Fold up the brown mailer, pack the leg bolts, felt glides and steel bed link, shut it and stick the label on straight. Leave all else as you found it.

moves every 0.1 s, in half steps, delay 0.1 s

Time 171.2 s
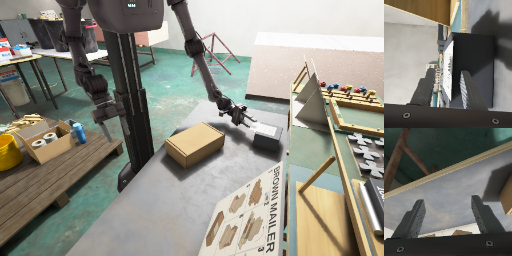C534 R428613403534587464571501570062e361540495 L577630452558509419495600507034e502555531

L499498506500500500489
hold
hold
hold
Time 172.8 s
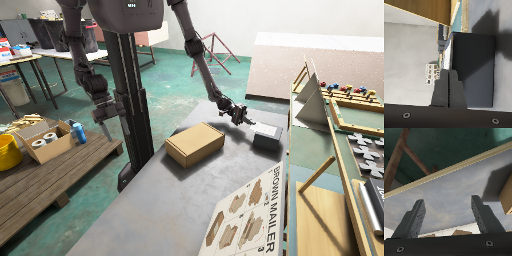C534 R428613403534587464572501570062e361540495 L577629452558509419494600507000e502554532

hold
L500486504
L500472504
L500458504504500502500
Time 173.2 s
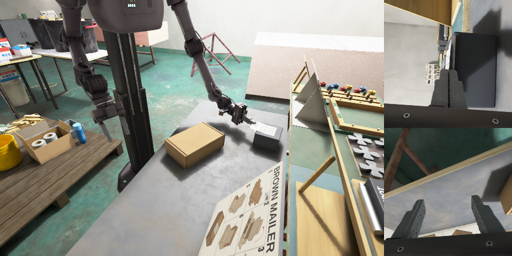C534 R428613403534587464572501570062e361540495 L578627453559509419494600507000e502555537

L496446500507502504500
L473448496507504504500
L447458490505506503500
L417468484504508502500
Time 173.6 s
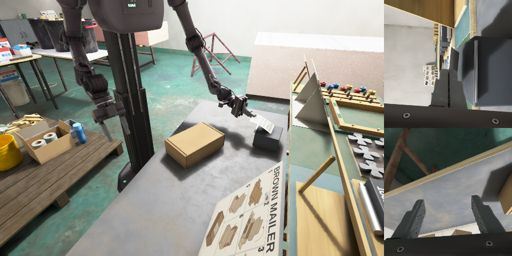C534 R429613404534587464572501570062e361540495 L572617452556515419492599513000e502552554

L394474479502510501500
L384478478502512501500
L384480477500512500500
L383484476500512500500
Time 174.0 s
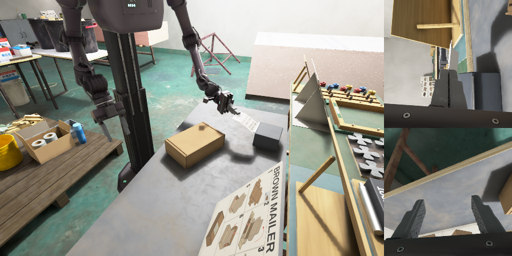C534 R428613403534587464572501570062e361540495 L548612447549517415492599515000e496551563

L383486476500514500500
L382488478500514500500
L384492478500514500500
L383496476498516499500
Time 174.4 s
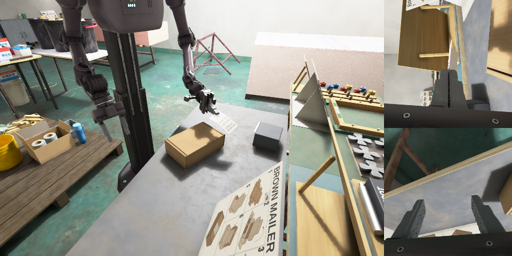C534 R428613403534587464572501570062e361540495 L522609442540518410493598516000e489552565

L383502476496518498500e479508492
L383508476496518498500e480510486
L391512478496518500500e478510480
L433508487496512500500
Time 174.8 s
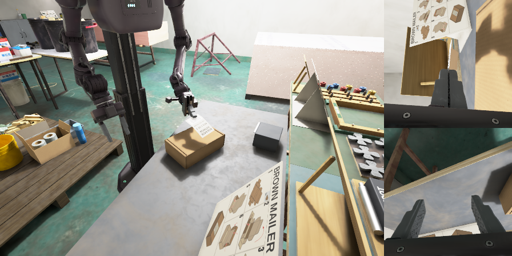C534 R428613403534587464572501570062e361540495 L497611436528515405496599514000e484554562

L479502498
L499500502
hold
hold
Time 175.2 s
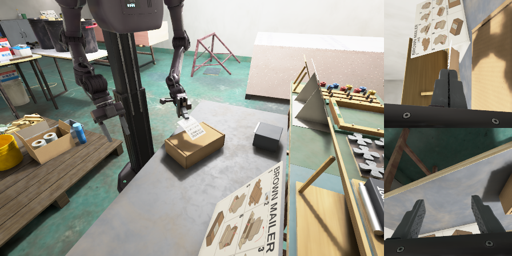C534 R428613403534587464572501570062e361540495 L494612436526514404496599514000e483554562

hold
R544502510496474509468 L499512502
R592504521492448521500 L499526502
R608506524490440524500 L500532500
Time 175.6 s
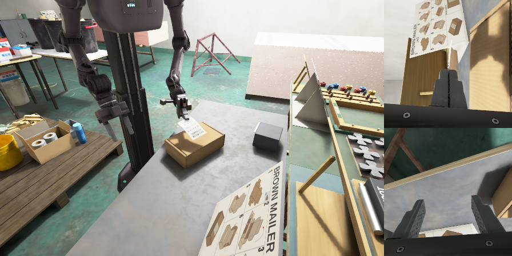C534 R438613406534588468556508582062e360544487 L494614436526514404496599514000e482555560

R606506525490440524500 L501532498
R605508527489440526500 L500532500
R603506526490440524500 L499532502
R601506525490440524500 L498532504
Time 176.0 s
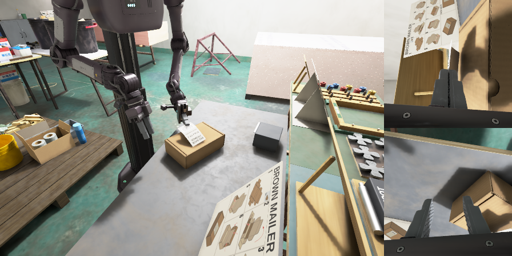C534 R462615410530592476511522597030e365553463 L494622436526514404496599514000e480557556

R603504526490440524500 L498528504
R604504524490440524500 L499516502
R606504525490440524500
R603504526490440524500
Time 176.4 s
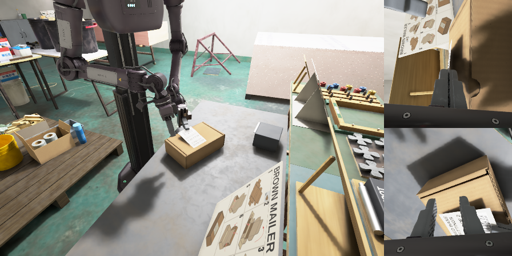C534 R485617415521596480462527588030e385558445 L494626436526514404496599514000e479557553

R595502524491444522500
R557498515496466513500 L498500504
R517496506
hold
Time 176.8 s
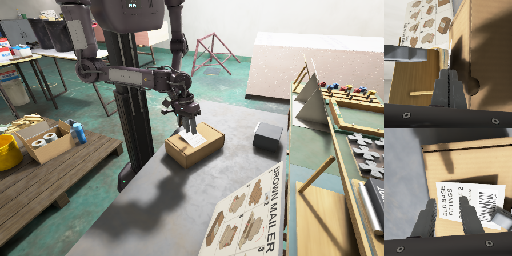C534 R499618418515597481437524574030e401557440 L495626436526514404496599514000e479557553

hold
hold
hold
R502502501 L501500498
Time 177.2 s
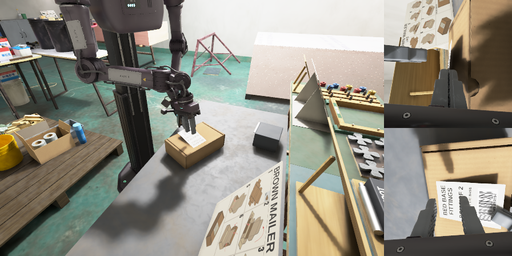C534 R498617418516597481437524574030e400557440 L494626436526514404496599514000e479557553

L501500498
R499500502
hold
hold
hold
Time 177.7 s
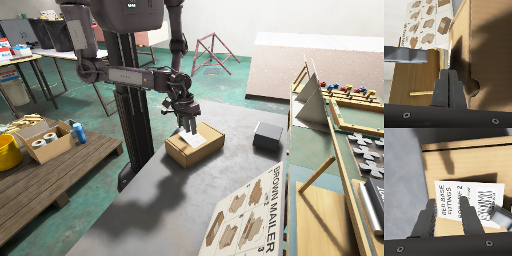C534 R499618419516597481437524574030e401557440 L494626435526514404496599514000e479557553

R504518502509500509500
R509536504521500517497 L497498501
R511540510525500521500 L497500501
R511538510522500520500 L497500501
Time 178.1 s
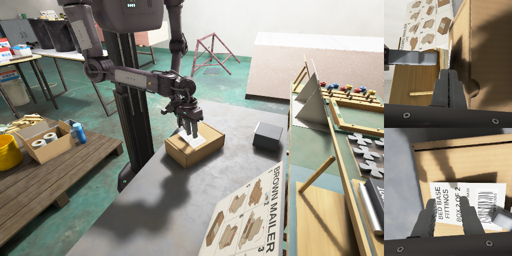C534 R500624419505600494436508576029e411557445 L494626435526514404496599514000e479557553

R505532507513500511500
R498524504
R496520503 L495498502
R497520501 L496494500498498499510
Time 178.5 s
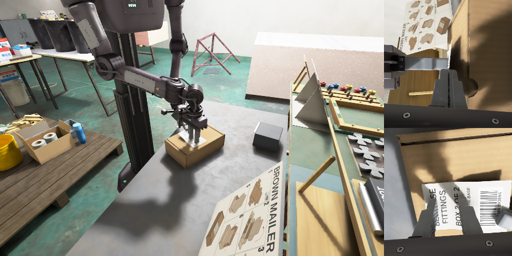C534 R501630420500600500435500576028e417555445 L494627436526515405496599515000e479557553

R496518500500500500500 L496492500498500499507
L498490499496500498509
L498490499496500500500
hold
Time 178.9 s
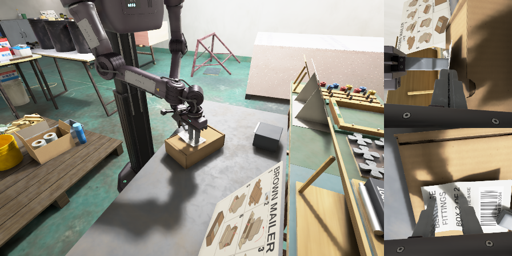C534 R501631420499600501435499576027e418555445 L494626435527515405496599514009e478557553

hold
L496500503498502499504
hold
L499498502500500500500
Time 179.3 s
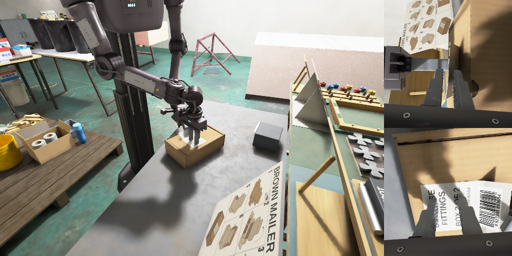C534 R501631420500600500435500576027e418555445 L494626436526514405496599514013e478557553

L495496515
L490494533
L490494539
L488494539
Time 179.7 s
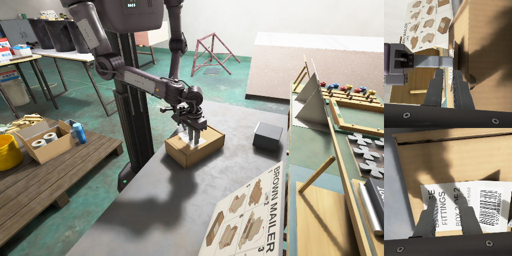C534 R501631420500600500435500576027e417555445 L492625443526514405496599514013e478556558

L488492539
R496504498 L488490539e505488531
R496494498 L490480539e509486536
R497482501500500500526 L489468537
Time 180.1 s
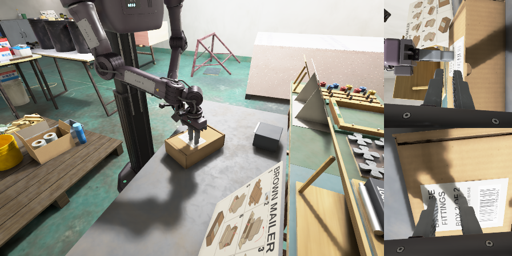C534 R501631420500600500435500576027e417555445 L490623450526515405496599514013e479553566

R495482511 L486460538
R489490522500500500540 L487460536
R487496527500500500540 L491476522
R489500523500500500540 L496492507
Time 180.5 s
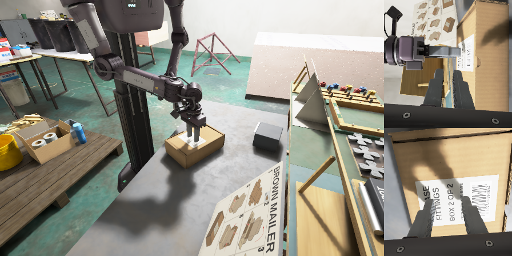C534 R500628424500600500435500576050e415556447 L488616457526515405496599514013e480548575

R493508514500500500528
R496514503
R498516499
R498514499
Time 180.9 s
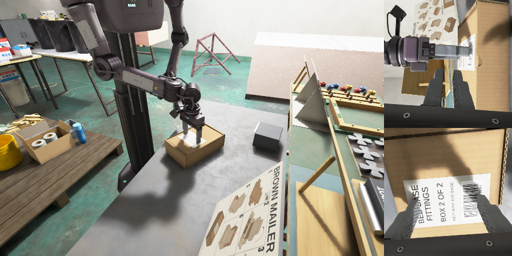C534 R499631425500600500435500576078e414556447 L488616457526514405496599514013e480549574

R497510501
hold
hold
hold
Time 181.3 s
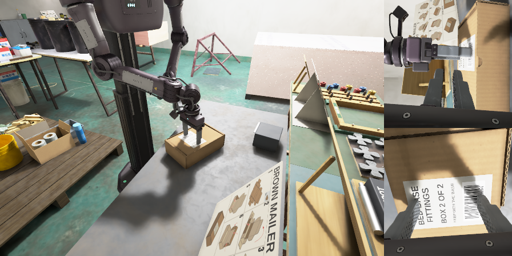C534 R499631425501600499435501576077e414556447 L488616457526514405496599514013e480549574

R493480501498500499500
R483454498494500495500
R455446491486500487500
R424454487479500483500
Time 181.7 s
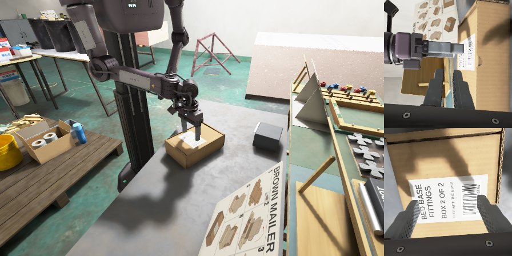C534 R495624424506600493436509576078e404558447 L488616457526514405496599514013e480549574

R408458484477500480500
R407458481475500479500
R409460482475500479500
R417462484477500480500e383436411
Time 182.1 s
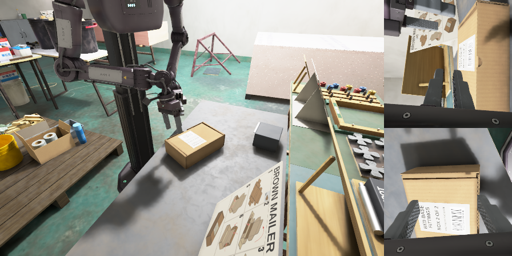C534 R473614420523593472440536571078e374553435 L488616457526514405496599514013e480549574

R444476491486500488500e431450441
R479490498e477480478
R498498504e497496496
hold
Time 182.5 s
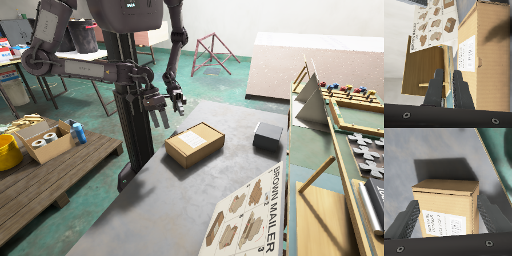C534 R468612419526591469441541570078e365547427 L488616457526514405496599514013e480549574

hold
hold
hold
R497498501
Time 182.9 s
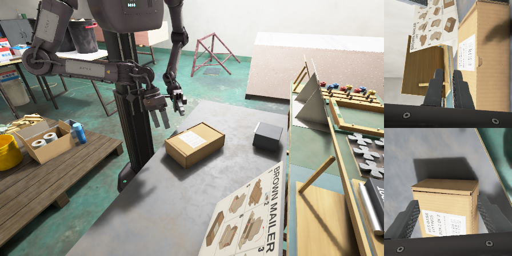C534 R468612419526591469441541570078e365546427 L488616457526514405496599514013e480548574

R497496501
hold
hold
hold
R499500502500500500516 L513488515500500500524
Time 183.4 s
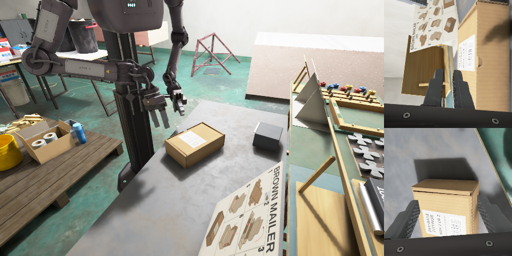C534 R468611419526591469441541570078e365546428 L488616457526514405496599514013e480548574

R499500502500500500532 L525478530500500500540
L531474537500500500540
L529472536498500499540
L530472535498500499540
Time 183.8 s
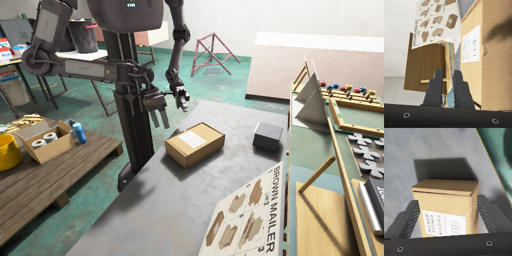C534 R468611419526591469441541570078e365546428 L493611463526515405496599514027e485543581

L531474533500500500540
L529474532500500500540e530472526
L527476531500500500540
L514484520498500499540
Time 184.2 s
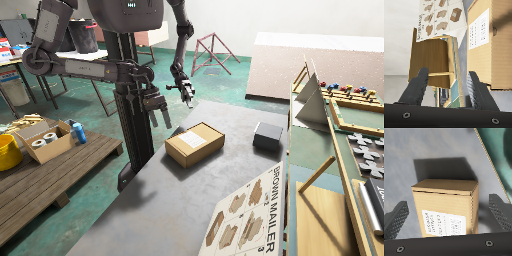C534 R468611419526591469441541570110e365547428 L500606470526515405496599514057e491537587

L503494508498500499540
L497500501500500500532
L498500499
hold
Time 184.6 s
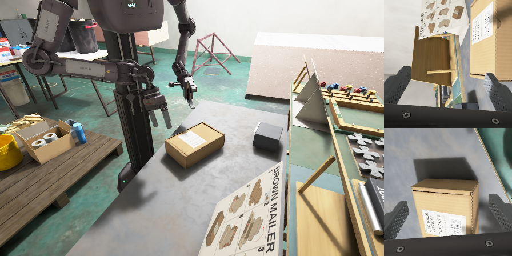C534 R468611419526591469441541570110e365547428 L501604472526514405496599514110e491536588

hold
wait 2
L496498503
hold
hold
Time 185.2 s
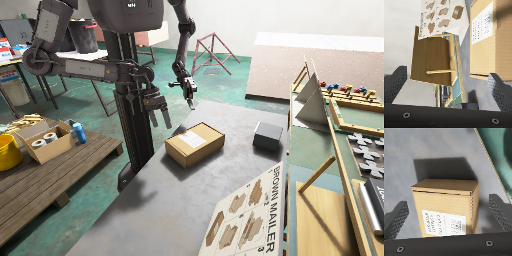C534 R468611419526591469441541570110e365547428 L501604472526514405496599514110e491536588

L499500502
hold
hold
hold
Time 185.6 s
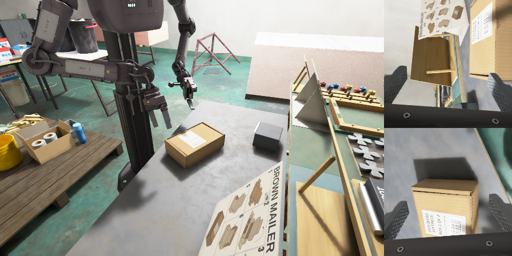C534 R468611419526591469441541570110e365547428 L501604472526514405496599514110e491536588

hold
hold
hold
hold
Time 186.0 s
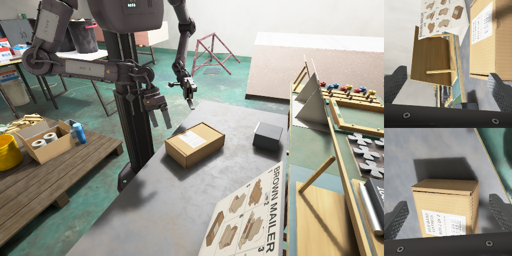C534 R468611419526591469441541570110e365547428 L501604472526514405496599514110e491536588

done
